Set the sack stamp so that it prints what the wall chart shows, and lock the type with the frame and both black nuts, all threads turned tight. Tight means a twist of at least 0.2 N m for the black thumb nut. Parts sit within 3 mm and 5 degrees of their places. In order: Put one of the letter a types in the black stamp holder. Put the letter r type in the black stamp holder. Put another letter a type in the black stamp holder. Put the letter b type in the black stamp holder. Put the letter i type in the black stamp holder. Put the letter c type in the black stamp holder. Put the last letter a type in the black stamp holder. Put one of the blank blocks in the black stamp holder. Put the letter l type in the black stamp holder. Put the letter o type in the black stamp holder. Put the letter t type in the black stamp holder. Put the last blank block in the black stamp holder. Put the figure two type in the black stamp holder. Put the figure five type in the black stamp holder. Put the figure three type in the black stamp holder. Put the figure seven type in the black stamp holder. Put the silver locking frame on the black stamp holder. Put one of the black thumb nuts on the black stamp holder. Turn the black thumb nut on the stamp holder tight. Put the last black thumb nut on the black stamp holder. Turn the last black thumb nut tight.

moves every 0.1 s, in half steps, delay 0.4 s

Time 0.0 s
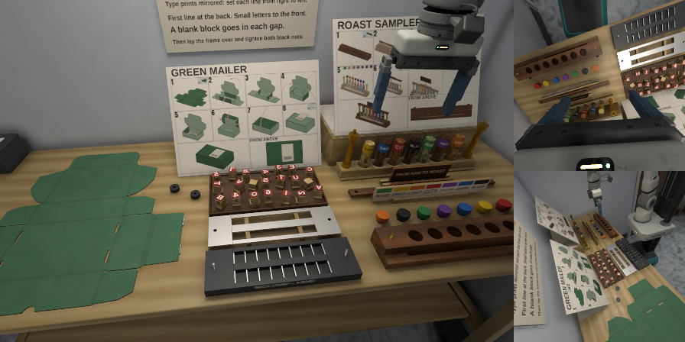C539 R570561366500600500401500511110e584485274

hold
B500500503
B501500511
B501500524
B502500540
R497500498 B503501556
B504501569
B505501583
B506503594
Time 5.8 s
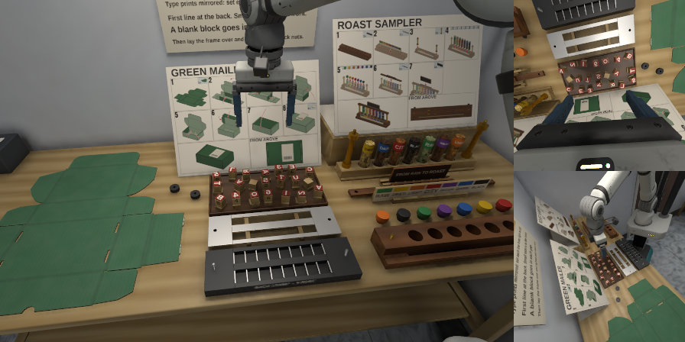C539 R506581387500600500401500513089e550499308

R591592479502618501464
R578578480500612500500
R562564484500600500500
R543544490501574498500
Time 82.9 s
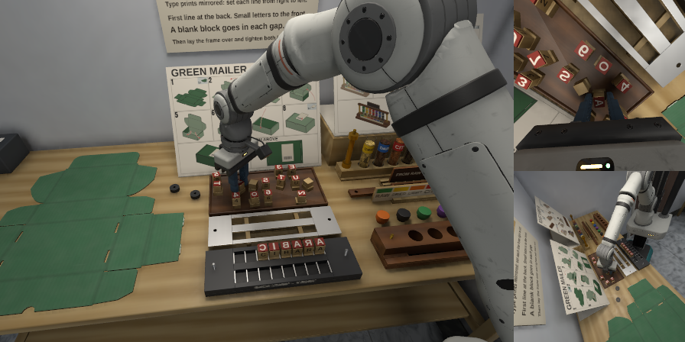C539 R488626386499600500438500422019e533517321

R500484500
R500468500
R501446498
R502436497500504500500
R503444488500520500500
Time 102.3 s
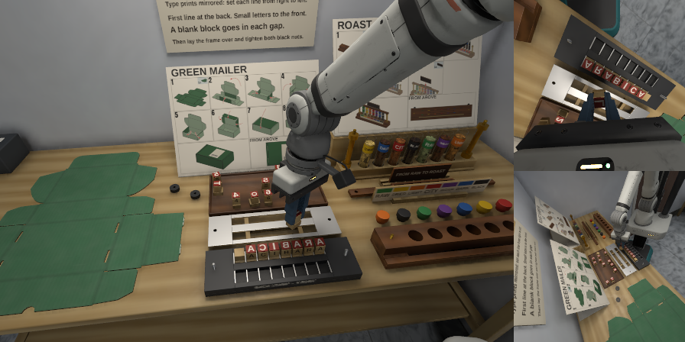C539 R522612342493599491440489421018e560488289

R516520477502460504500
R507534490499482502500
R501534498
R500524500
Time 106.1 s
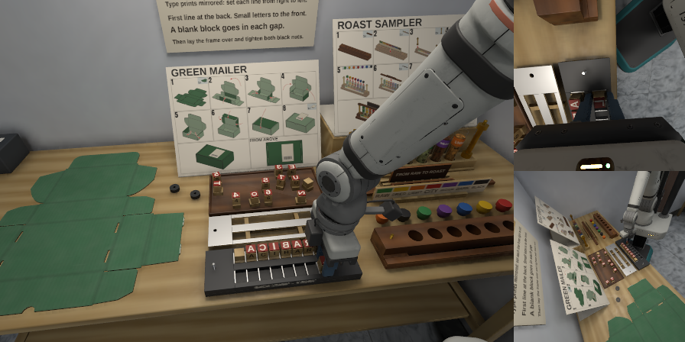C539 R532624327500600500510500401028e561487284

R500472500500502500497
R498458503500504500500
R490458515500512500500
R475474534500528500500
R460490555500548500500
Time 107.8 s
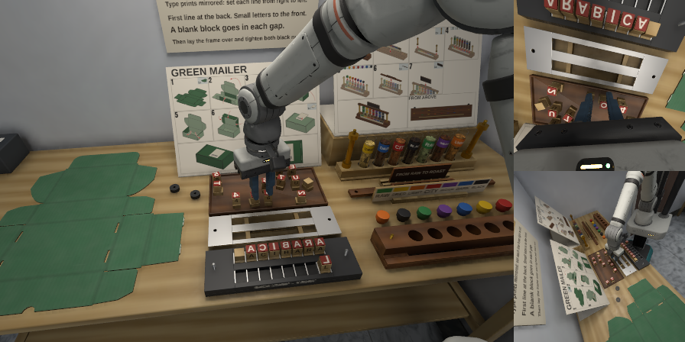C539 R500616372500600500404500471025e543502309

hold
R500500500
hold
hold
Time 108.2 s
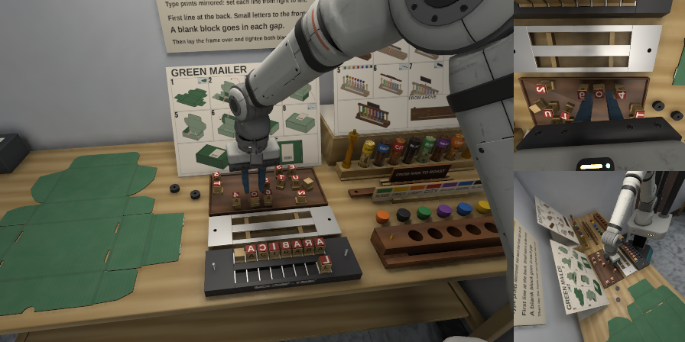C539 R498618375500600500402500482025e541505312

R500522500
R500542500
R500542500
R500526500
R501512498
hold
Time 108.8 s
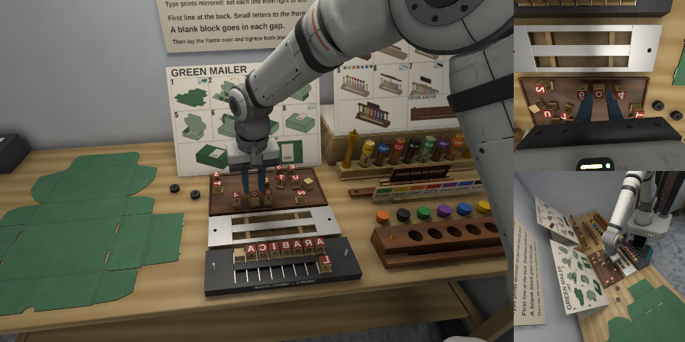C539 R498621375500600500402500481025e540507313

hold
R500498500499500502475
hold
hold
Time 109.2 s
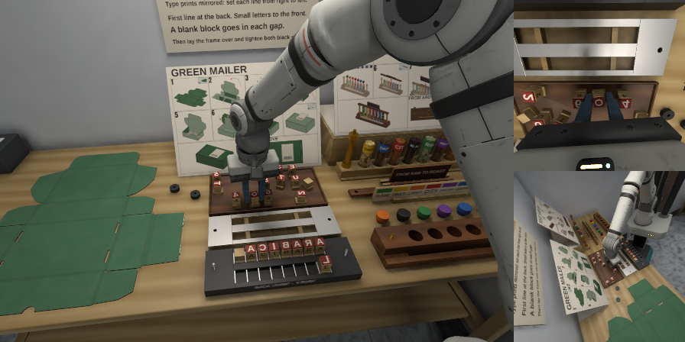C539 R497626375500600500402500481025e539508315

hold
hold
hold
R500484500
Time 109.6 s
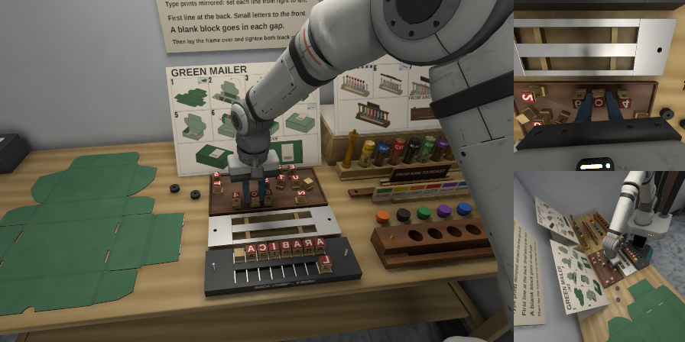C539 R497626375499600500402499481019e539508315

R500468500
R501444498
R504434493500496500500
R516446477498480499500
R527470456497462501500
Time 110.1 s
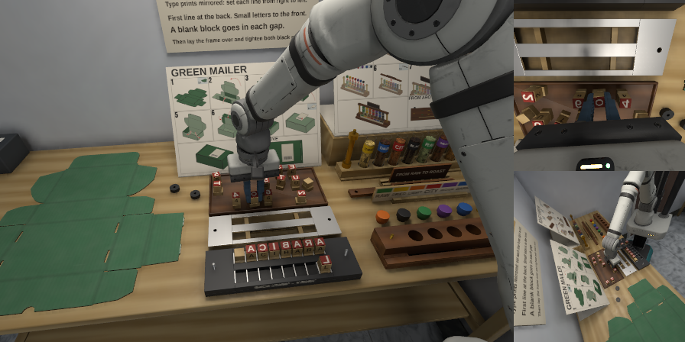C539 R497624375499600500402499481018e540507313

R544488428495436504500
R558496404494416506500
R566500388494402508500
R568500384493398510500
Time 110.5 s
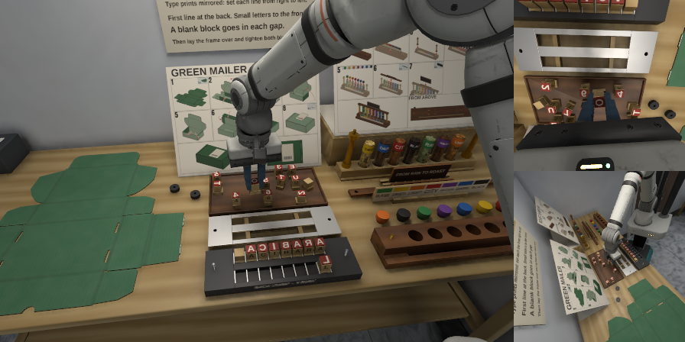C539 R500613372499600499404499472018e545500307

R568500384495398511500
R566500388497402512500
R555502407498418511500
R541504431497438508500
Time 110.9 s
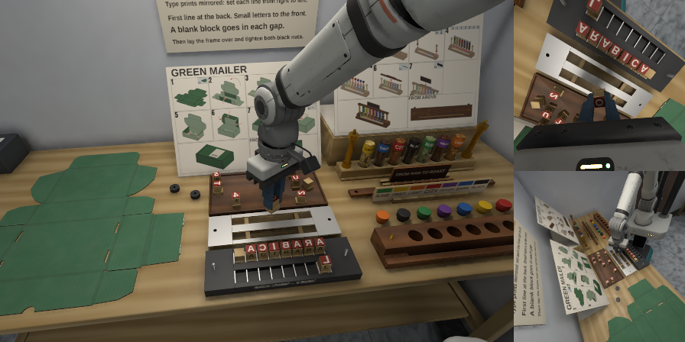C539 R511612352496600495438493421018e555491293

R523520462498464503500
R509534482499484502500
R501534496
R500524500
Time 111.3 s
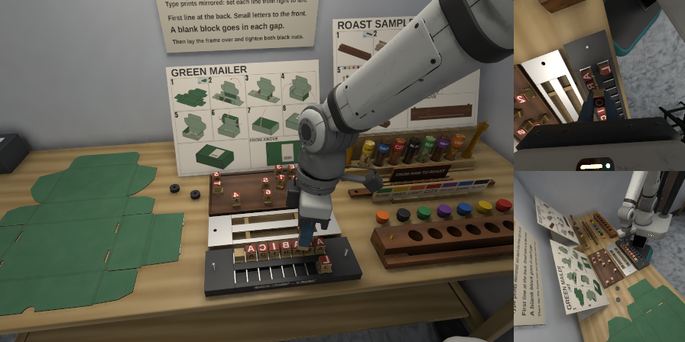C539 R524612330493599490498490401018e564486281

R500510500
hold
R500500500
hold
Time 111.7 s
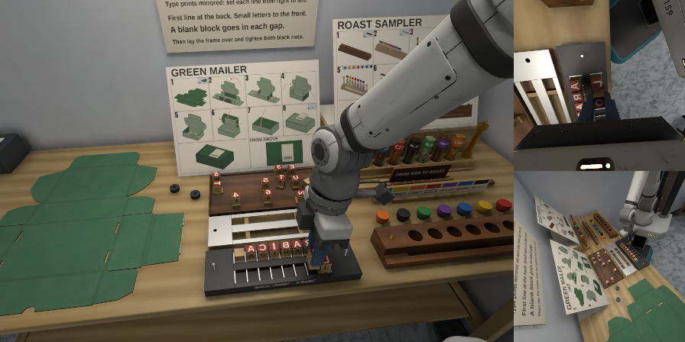C539 R526618327493599488510489401018e562487284

hold
hold
R500502500
R502506501
R502510501500498500500
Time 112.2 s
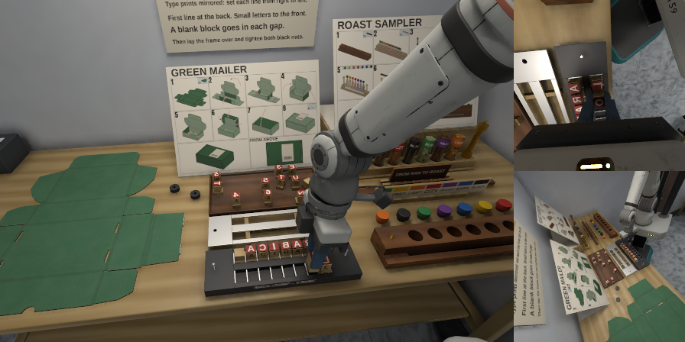C539 R526619327493599488510489401018e561487285

R502508501
R502506501
R503504502
R502504504503500499500
R502506501507500497500
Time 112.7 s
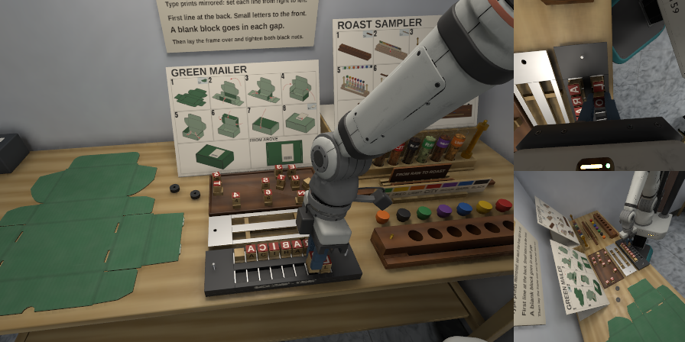C539 R526620327493599488511489401018e561487286

R500508500509500494500
R500510500510500492500
R500510500512500493500
R500510500513500492500
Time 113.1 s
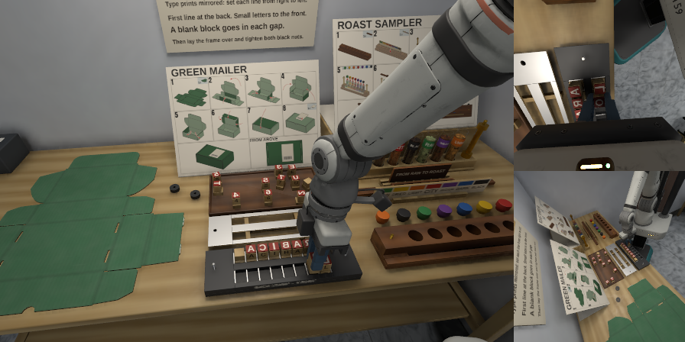C539 R527621327493599489511490401018e560488286

R500508500512500493500
hold
R500502500
hold
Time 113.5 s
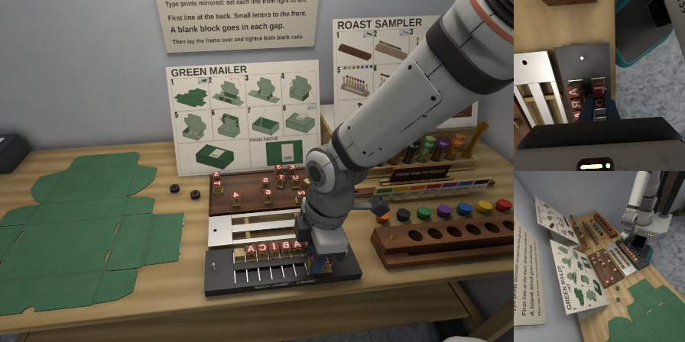C539 R526623327498600497510497401018e559488285

hold
R500500500
hold
hold
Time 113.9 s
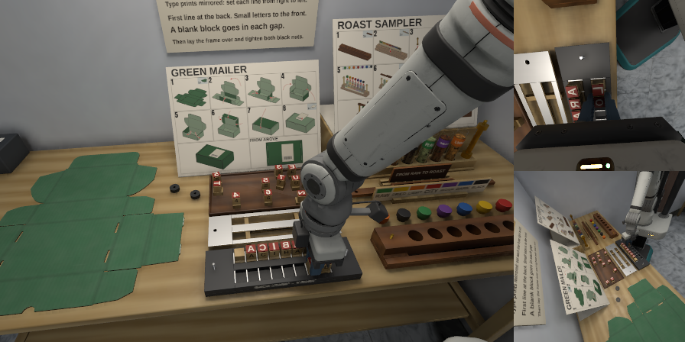C539 R526624327500600500510500401018e558488284

hold
R500500500500500500510
R500500500500500500509
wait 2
R500496500
R500484500
R499472502500502500500
R494460506500506500500
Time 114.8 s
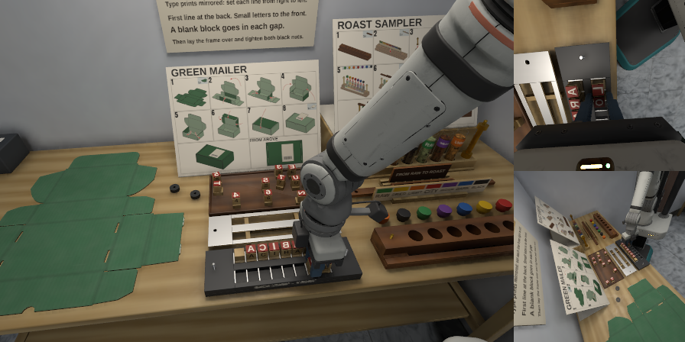C539 R526624327500600500510500401028e558488284

R484460516500512500500
R468476536500524500500
R449492557500540500500
R429500580500558500500
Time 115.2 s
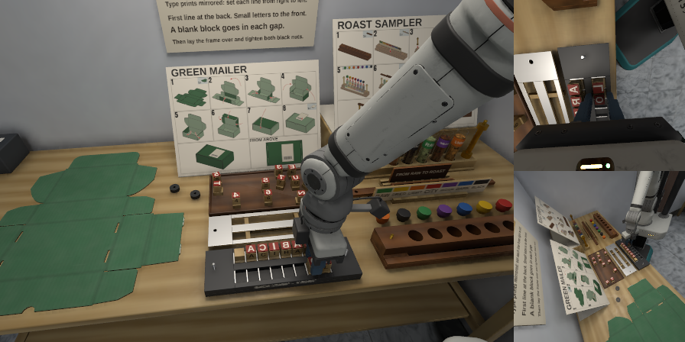C539 R526620327500600500509500400027e561486281

R418498590500570500500
R415500595499578502500
R414500596499582502500
R415500597502582501500
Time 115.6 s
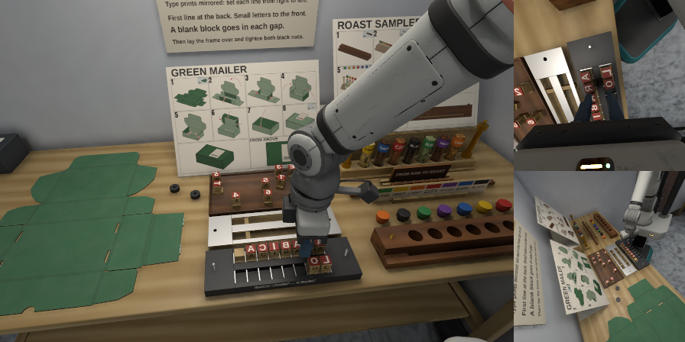C539 R518615336500600500487500401027e556489287

R414498596502582501500
R414498596502582501500
R416500593500576500500
R423504586502566501500
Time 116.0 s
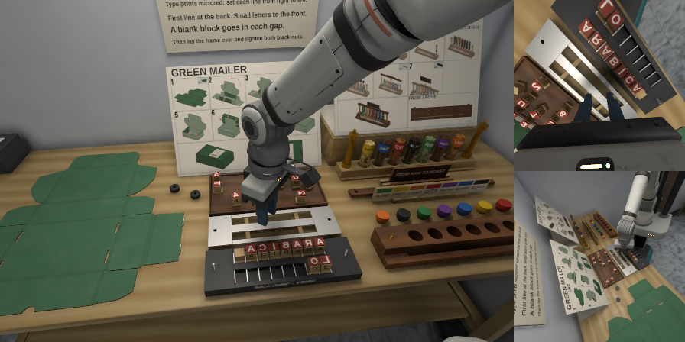C539 R500615356500600499435500424027e544498301

R435508572502552501500
R455512549502536501500
R473514530501520503500
R489508512501508503500
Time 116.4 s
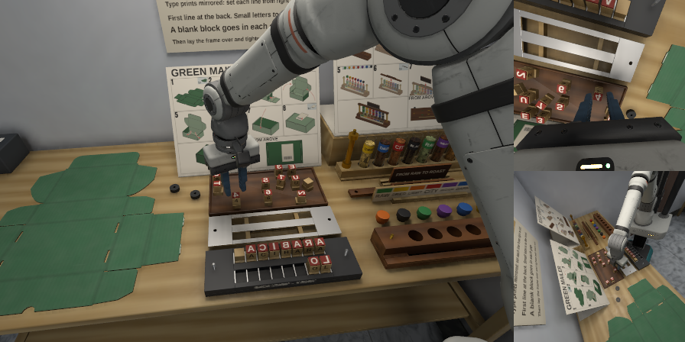C539 R482615376501600499405500470027e532511314

hold
hold
hold
hold
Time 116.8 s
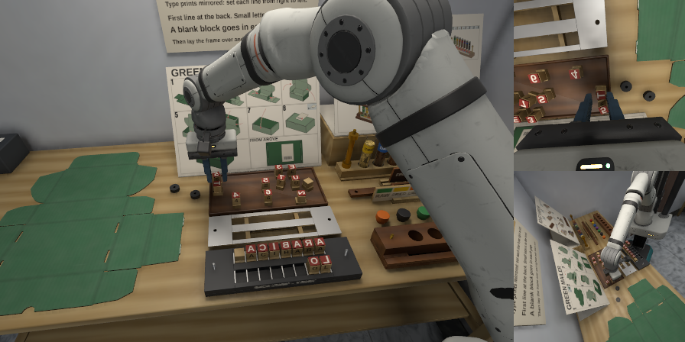C539 R474618385500600500400500493027e528519320

R500520500
R500540500
R500542500
R500528500
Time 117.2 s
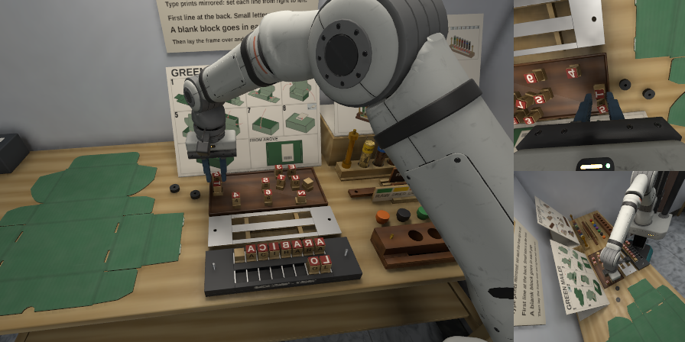C539 R474618385499600500400499493027e528519320

R500512500
hold
hold
R500500500500500500473
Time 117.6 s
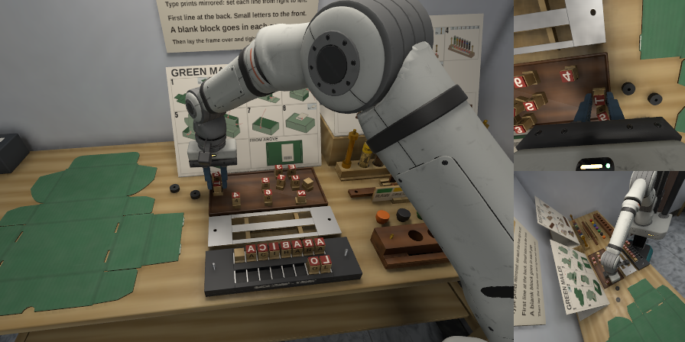C539 R474625385499600500400499493027e526522321

hold
hold
hold
hold
hold
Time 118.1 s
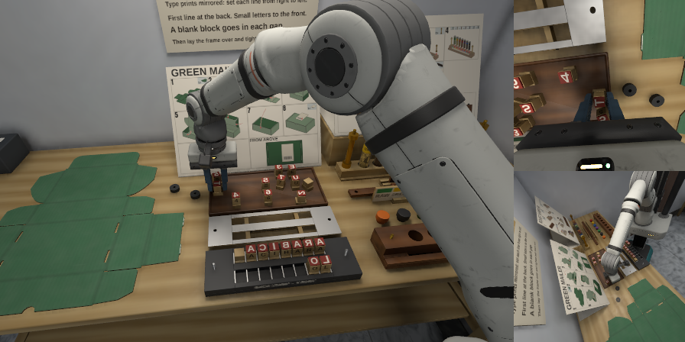C539 R474626385499600500400499493025e526522322

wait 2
R501486498
R501470498
R501446498
R502434497500498500500
R513444485500490500500
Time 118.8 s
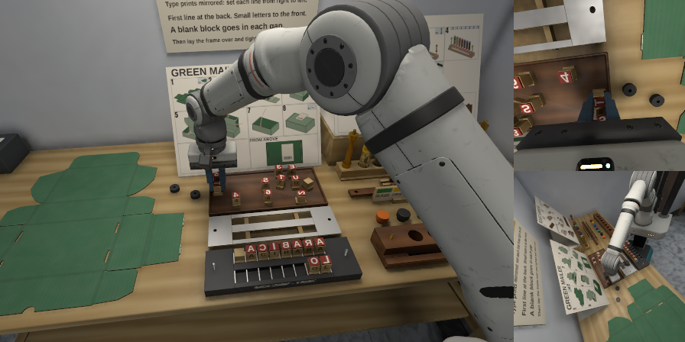C539 R474626385499600500400499493018e526522321

R526464469498478499500
R544484445497462501500
R559494424496446502500
R572498407497430505500
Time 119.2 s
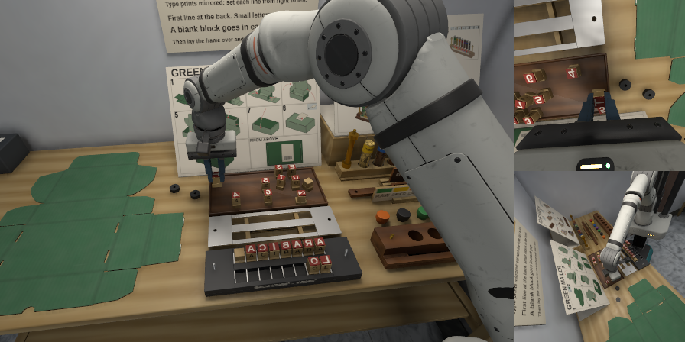C539 R474615385499600500400499492018e529516318

R579500401496420507500
R580500399494416506500
R580500399494416508500
R579500397494416508500
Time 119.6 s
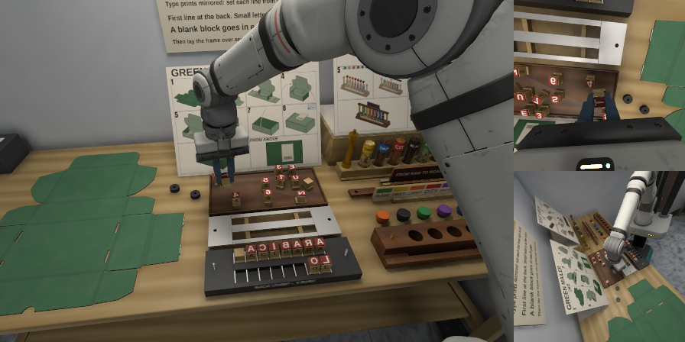C539 R484612372498600498408498461018e538504308

R581500398496416509500
R576500402499422509500
R570500410499432509500
R555502429498448506500
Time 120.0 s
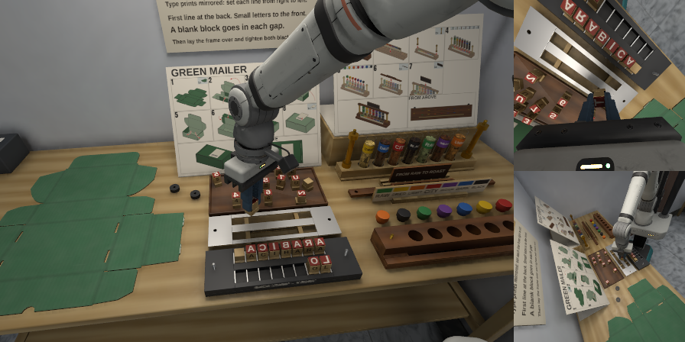C539 R501612351495600493447491416018e550493295

R541508450499464504500
R522522474499480502500
R509532489
R501532498500498500500
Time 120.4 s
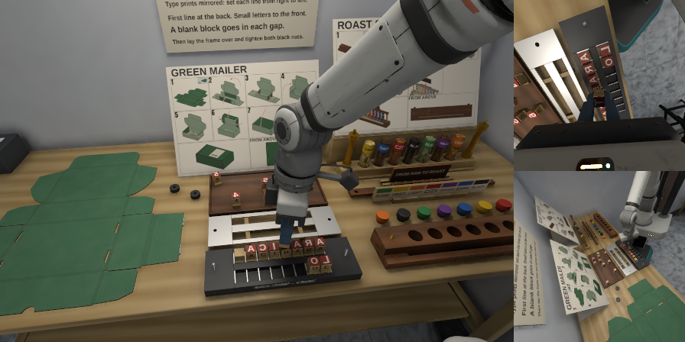C539 R516612331493599489498489401018e560487283

R500522500
R500510500
hold
hold
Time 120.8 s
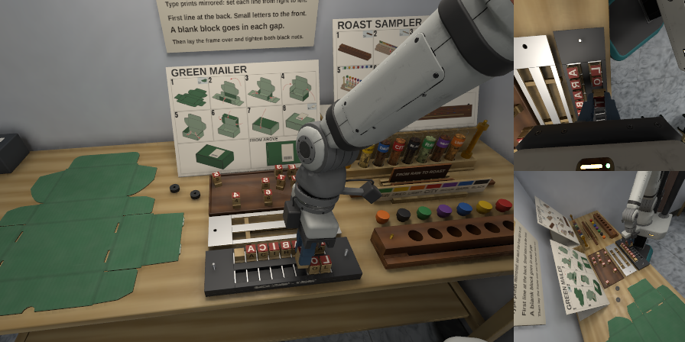C539 R520617326493599488510489401018e560487284

hold
hold
R500502500
R500508500
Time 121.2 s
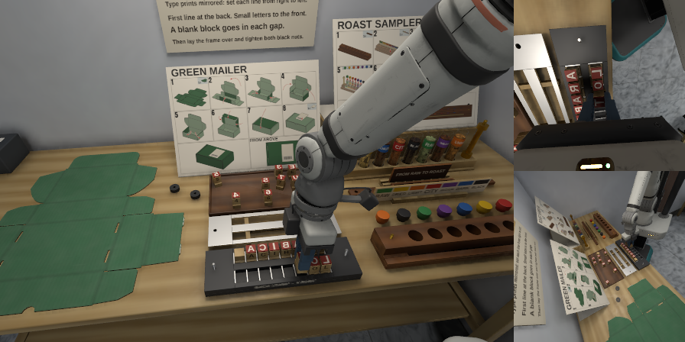C539 R520619326492599488511489401018e559488285

R500510500
R500508500
R502506501
R503506502
R505506503501500498500
R503506502505500496500
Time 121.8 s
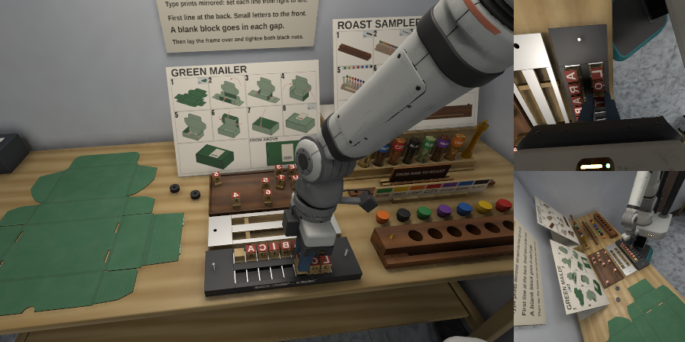C539 R520620326492599488511489401018e558488286

R500506500509500494500
R500510500512500493500
R500510500512500493500
R500510500513500492500
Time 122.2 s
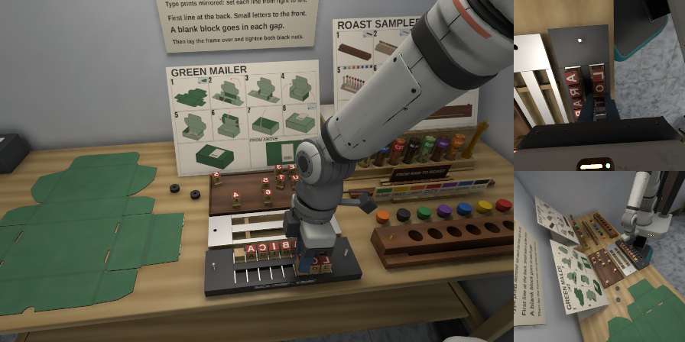C539 R521622327493599489510490401018e557488287

R498508499510500492500
hold
R500502500
hold
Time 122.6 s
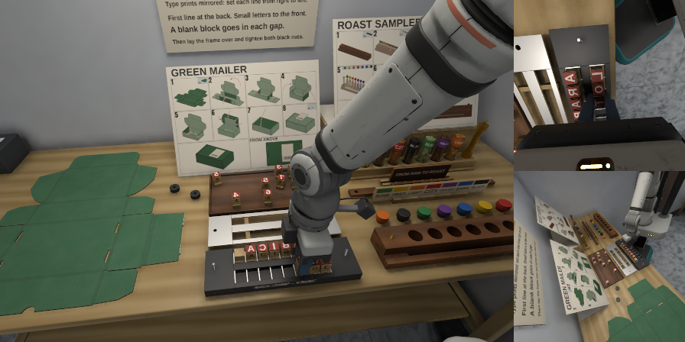C539 R520623326498600497510497401018e556488286

hold
R500500500
hold
hold
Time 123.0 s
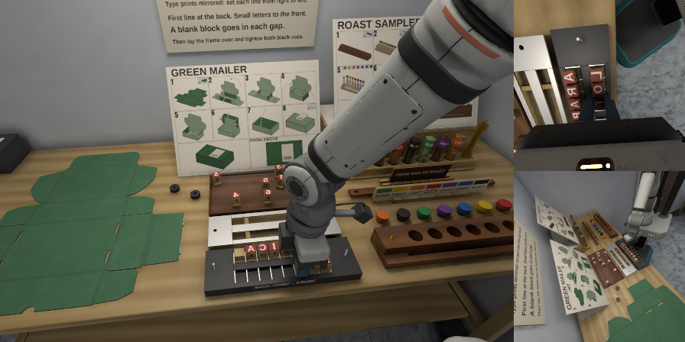C539 R520624326500600500510500401018e555488285

hold
R500500500500500500510
R500500500500500500509
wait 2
R500496500
R500484500
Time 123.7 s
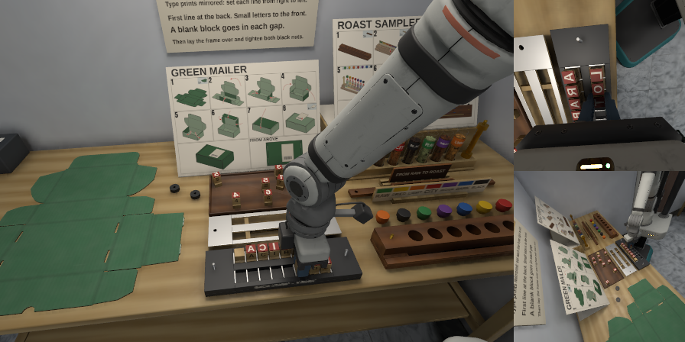C539 R520624326500600500510500401027e555488285

R502472501
R503460507502498501500
R505458521502496501500
R510472546500492500500
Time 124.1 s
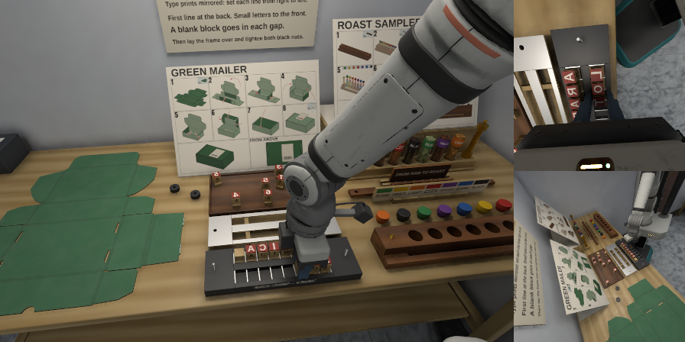C539 R520623326500600500510500401027e556488284

R514490572498488499500
R518500602498482499500
R523500617500476500500
R527500624500470500500
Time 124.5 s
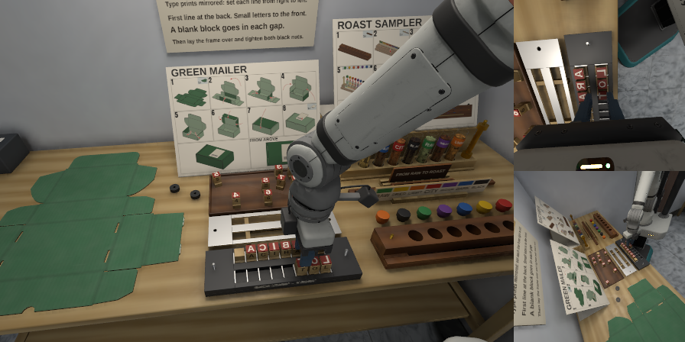C539 R521615331500600501513501401027e560486281

R526498626503468499500
R525500628503468499500
R526500623503470499500
R523504612500476500500
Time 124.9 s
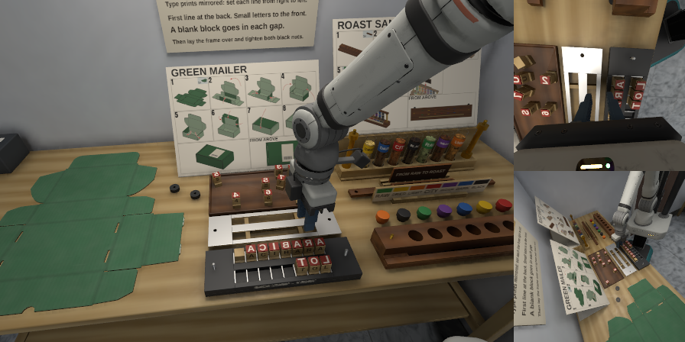C539 R526615354500600499530500404027e558491295

R518506594500482500500
R513512567503488499500
R509514540503494499500
R503508517
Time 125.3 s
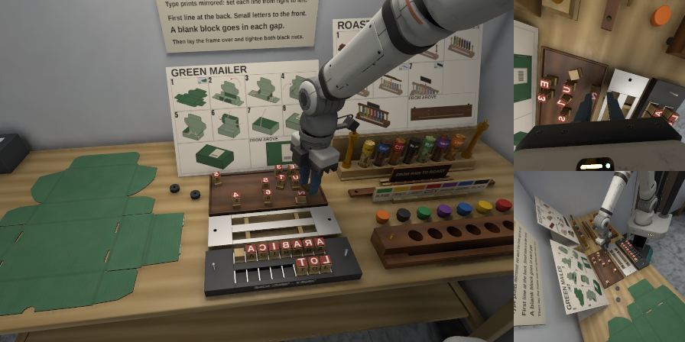C539 R531615379500600500549500413027e558498310

hold
hold
hold
hold
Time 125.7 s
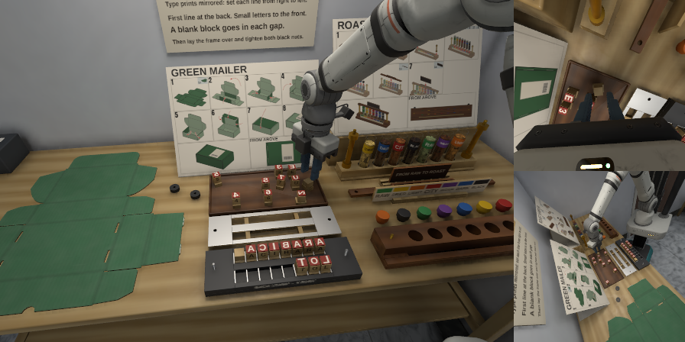C539 R534618389500600500554500416027e558503317

R500522500
R500542500
R500542500
R500528500
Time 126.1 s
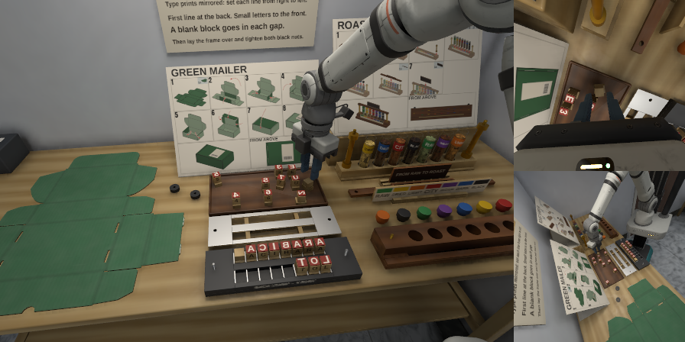C539 R533618389500600500554500416027e557503317

R501512498
R500504500
hold
R500500500500500500473
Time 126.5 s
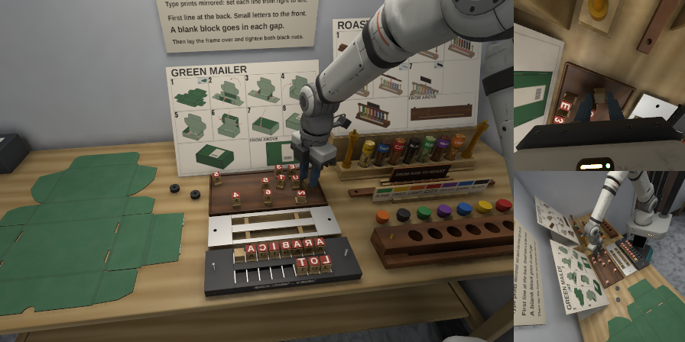C539 R533625389500600500554500416027e556506321

hold
hold
hold
hold
hold
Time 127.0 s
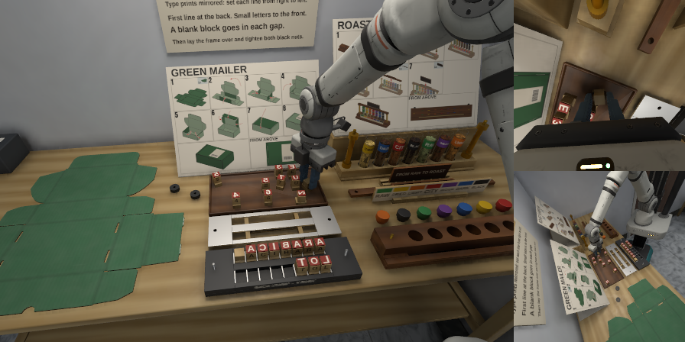C539 R533626389500600500554500416027e556506321

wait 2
R500484500
R500468500
R499446497
R500434493
